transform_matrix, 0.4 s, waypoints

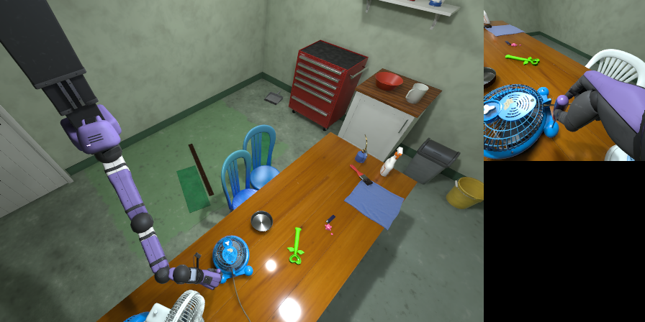R 641 93 969, -20 43 -88, 93 36 -3, 1, tips 17 31 121, 16 63 122, 7 32 70, -8 28 65, -17 31 56. Base. Camera 967 -40 2238, -48 44 -76, 68 73 0
matrix: -0.307 0.931 -0.199 0.641 0.827 0.365 0.427 0.093 0.470 -0.034 -0.882 0.969; gripper: 0.001; thumb: 0.017 0.031 0.121; index: 0.016 0.063 0.122; middle: 0.007 0.032 0.070; ring: -0.008 0.028 0.065; little: -0.017 0.031 0.056
base: 0.000 0.000 0.000

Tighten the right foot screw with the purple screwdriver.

matrix: -0.304 0.930 -0.207 0.633 0.827 0.365 0.427 0.092 0.473 -0.041 -0.880 0.957; gripper: 0.000; thumb: 0.020 0.068 0.100; index: 0.024 0.023 0.103; ring: -0.008 0.029 0.063; little: -0.016 0.031 0.057
